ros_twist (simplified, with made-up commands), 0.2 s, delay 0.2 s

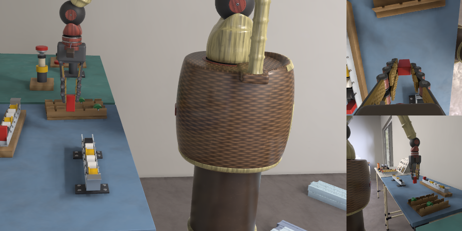R 559 23 134, 1 -1 -100, -99 -17 -1, 28. Camera 229 1807 668, -1 -95 -31, -100 -1 7

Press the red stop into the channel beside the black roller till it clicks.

twist: {linear: {x: -0.101, y: 0.193, z: 0.001}, angular: {x: 0.00, y: 0.00, z: 0.08}}
gripper: {position: 0.018}
